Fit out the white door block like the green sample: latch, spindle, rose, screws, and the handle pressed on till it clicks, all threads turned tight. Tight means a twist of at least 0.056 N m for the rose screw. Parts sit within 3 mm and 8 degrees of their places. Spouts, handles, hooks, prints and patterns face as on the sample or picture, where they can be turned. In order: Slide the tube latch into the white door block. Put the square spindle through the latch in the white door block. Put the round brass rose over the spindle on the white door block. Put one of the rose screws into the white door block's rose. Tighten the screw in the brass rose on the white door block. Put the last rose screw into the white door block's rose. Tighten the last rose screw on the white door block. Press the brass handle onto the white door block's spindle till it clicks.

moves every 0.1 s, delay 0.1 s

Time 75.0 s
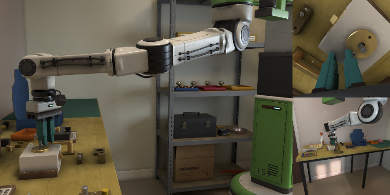C508 R425567448500600501452501412016e507501437

R501500504
R486500511
R482500510
R488499500
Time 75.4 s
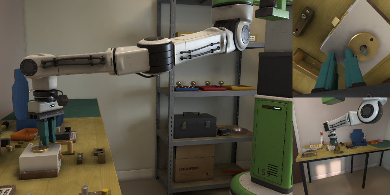C508 R421567450500600500452501412016e504500441

R502499491
R515499486
R520500486
R515499494
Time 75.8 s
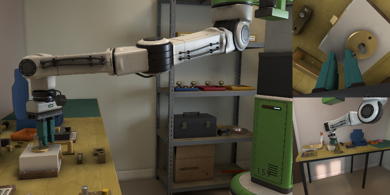C508 R426567448500600501452501412016e507501437

R501499504
R486499511
R481500509
R487500500
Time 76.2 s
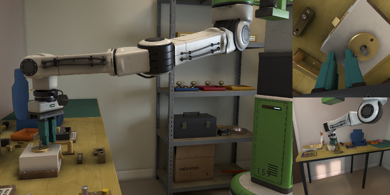C508 R422567450500600501452501412016e504500441

R501499491
R515499486
R519499484
R513499488
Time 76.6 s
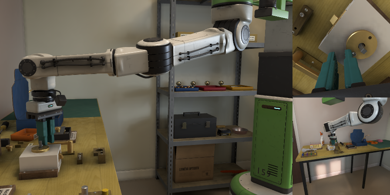C508 R425567448500600502452501413015e507501437

hold
hold
hold
R503500498e502496497
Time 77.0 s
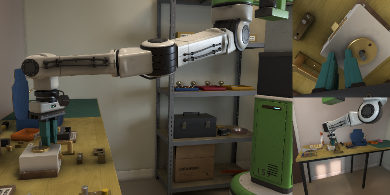C508 R426566448500600502451501413016e508501436

R502500503
R489499510
R475499514
R474500502
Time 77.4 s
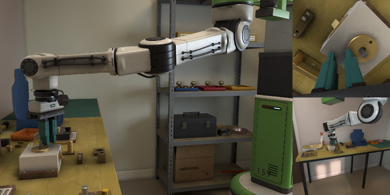C508 R421566451500600501452501412016e503499442

R483500485
R497500481
R506500489
R507500495
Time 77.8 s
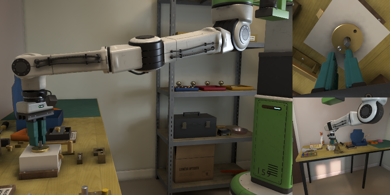C508 R419567445500600500452501412016e500499445

R503500498
hold
R501500500500500500483
hold
hold
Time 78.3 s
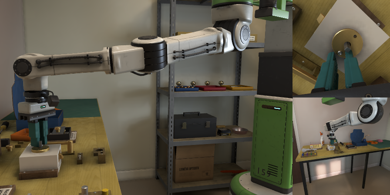C508 R419567445500600500452500412016e501499444

hold
hold
hold
hold
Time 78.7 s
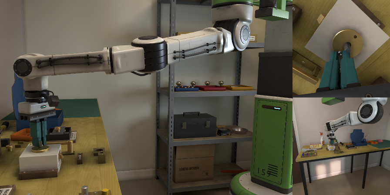C508 R419567445500600500452500412007e501499444

hold
R500500500500501500500
R500500501500508500500
R501500501500516500500
R501500502500520500500
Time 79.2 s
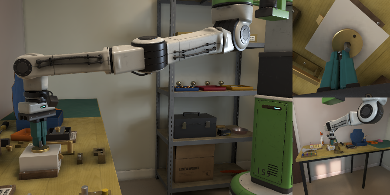C508 R419567445500600500443500418006e501499444

R501500501500520500500
R501500501500520500500
R501500501500520500500
R502500501500521500500e502497497
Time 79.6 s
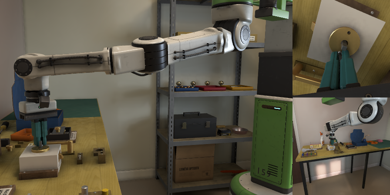C508 R420567446501600500422500437006e502499444

R502500501500519500500
R501500501500512500500
R500500501500505500500
hold
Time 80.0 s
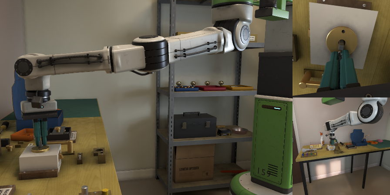C508 R420567446500600500412500452006e502498443

hold
R500500500500500500512
R500499500
R500493500
R501485500500499500512
